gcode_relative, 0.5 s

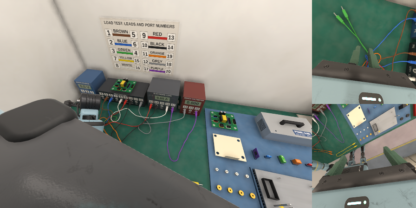R 377 -210 493, 0 0 -100, 0 -100 0, 110. L 273 532 88, -9 51 -86, 98 20 1, 24. Base. Head 28 47. Camera 117 37 616, 60 31 -73, 46 -89 0

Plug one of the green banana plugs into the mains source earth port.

T2 G91 G1 X-92.1 Y85.4 Z-18.2 A-0.4 B-0.4 C27.6 S23.8
